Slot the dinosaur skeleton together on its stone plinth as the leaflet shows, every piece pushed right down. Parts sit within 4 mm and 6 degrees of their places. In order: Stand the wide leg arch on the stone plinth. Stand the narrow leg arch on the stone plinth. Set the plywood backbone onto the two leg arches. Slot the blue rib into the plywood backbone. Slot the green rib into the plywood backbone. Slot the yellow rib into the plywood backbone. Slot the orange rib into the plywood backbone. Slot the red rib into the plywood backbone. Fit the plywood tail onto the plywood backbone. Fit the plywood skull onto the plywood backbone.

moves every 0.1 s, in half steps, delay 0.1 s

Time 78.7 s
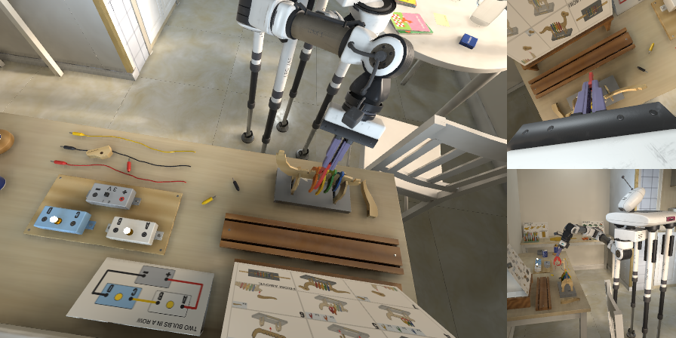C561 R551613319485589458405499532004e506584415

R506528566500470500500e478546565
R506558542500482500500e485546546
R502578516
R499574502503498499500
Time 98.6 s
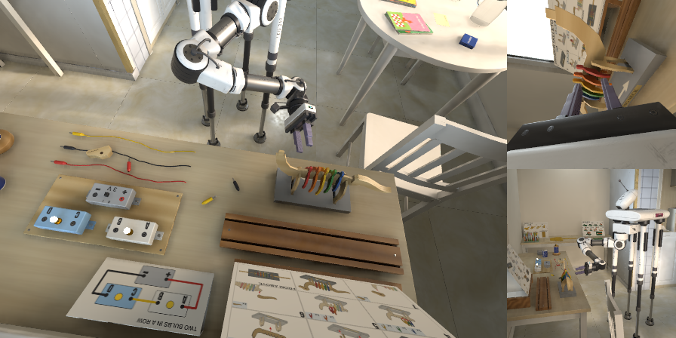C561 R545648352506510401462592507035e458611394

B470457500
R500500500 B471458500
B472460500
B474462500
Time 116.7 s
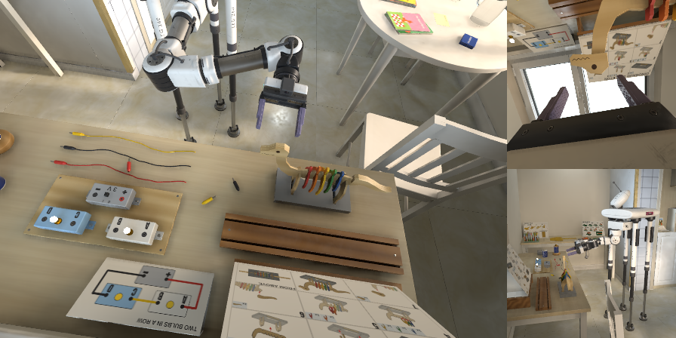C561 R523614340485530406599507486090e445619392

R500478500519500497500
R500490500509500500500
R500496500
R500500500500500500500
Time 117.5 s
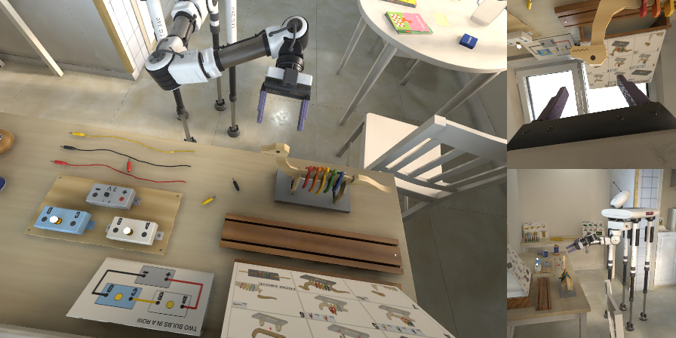C561 R523610341486541410599507488090e447617391

hold
hold
hold
hold
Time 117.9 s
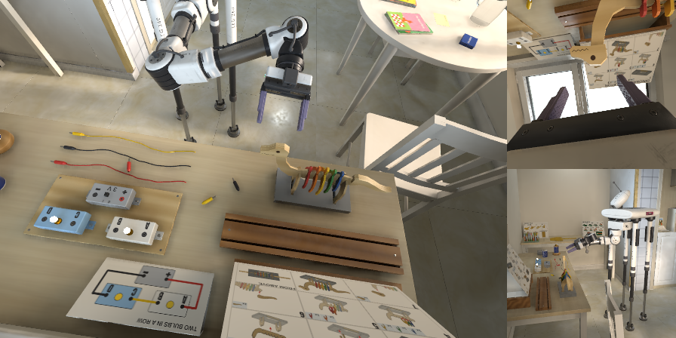C561 R523610341486541410599507488090e447617391

done
